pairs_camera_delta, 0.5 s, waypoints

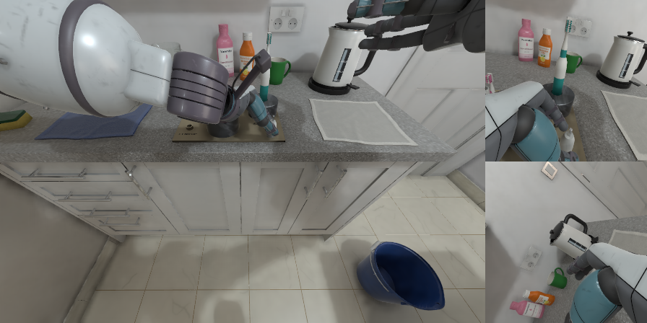R 227 -250 294, -73 -37 58, 68 -26 69, 119, tips 21 -14 152, 30 130 154, 6 130 155. L 77 -106 452, 66 43 62, 15 73 -67, 23, tips 21 -28 153, 22 -88 155, 9 -54 93. Base. Camera 308, 0 -68 -73

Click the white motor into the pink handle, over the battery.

R: position x=+0 y=+0 z=+0 thumb thumb_x=+0 thumb_y=+0 thumb_z=+0 | L: position x=+0 y=+2 z=+2 rotation rx=+0.0 ry=-0.5 rz=-0.2 grip=-1 thumb thumb_x=+0 thumb_y=-1 thumb_z=+0 index index_x=+0 index_y=+2 index_z=+0 middle middle_x=+0 middle_y=+0 middle_z=+0 | base forward=+1 left=+0 turn_left=+0.0
